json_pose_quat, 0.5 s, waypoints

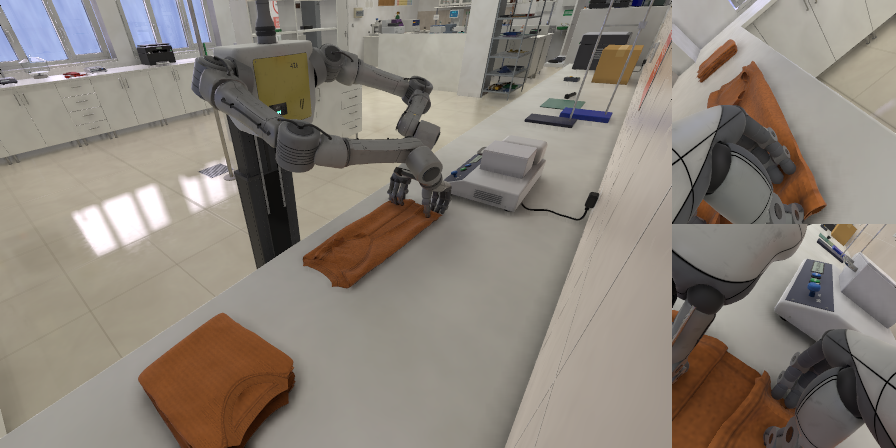R 640 158 19, 0 2 -100, -2 100 3, 27, tips 15 28 134, 25 71 135, 6 71 135, -11 73 131. L 510 159 20, 0 -2 -100, -2 100 -2, 29, tips 15 -27 134, 25 -73 135, 6 -72 135, -11 -72 132. Base. Camera 1075 -676 571, -61 57 -55, 70 71 -4
{"right": {"position": [0.640, 0.158, 0.019], "rotation": [0.002, 0.011, -1.000, -0.012], "gripper": 0.027, "thumb": [0.015, 0.028, 0.134], "index": [0.025, 0.071, 0.135], "middle": [0.006, 0.071, 0.135], "ring": [-0.011, 0.073, 0.131]}, "left": {"position": [0.510, 0.159, 0.020], "rotation": [0.000, 0.010, -1.000, 0.012], "gripper": 0.029, "thumb": [0.015, -0.027, 0.134], "index": [0.025, -0.073, 0.135], "middle": [0.006, -0.072, 0.135], "ring": [-0.011, -0.072, 0.132]}, "base": [0.000, 0.000, 0.000]}

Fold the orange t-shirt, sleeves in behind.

{"right": {"position": [0.640, 0.153, 0.017], "rotation": [0.003, 0.011, -1.000, -0.013], "gripper": 0.011, "thumb": [0.016, 0.036, 0.134], "index": [0.025, 0.063, 0.135], "middle": [0.006, 0.062, 0.135], "ring": [-0.011, 0.063, 0.131]}, "left": {"position": [0.509, 0.152, 0.018], "rotation": [0.002, 0.010, -1.000, 0.013], "gripper": 0.013, "thumb": [0.016, -0.035, 0.134], "index": [0.025, -0.064, 0.135], "middle": [0.006, -0.062, 0.136], "ring": [-0.011, -0.060, 0.132]}}
